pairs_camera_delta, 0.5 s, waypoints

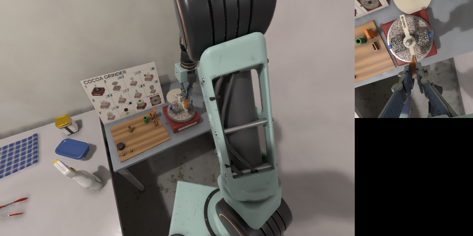R 43 -107 710, 0 58 81, 93 -31 22, 11. Base. Camera 769, 0 -59 -81

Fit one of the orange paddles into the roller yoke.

position x=+2 y=+6 z=+10 rotation rx=+0.0 ry=-0.3 rz=-0.4 grip=-11
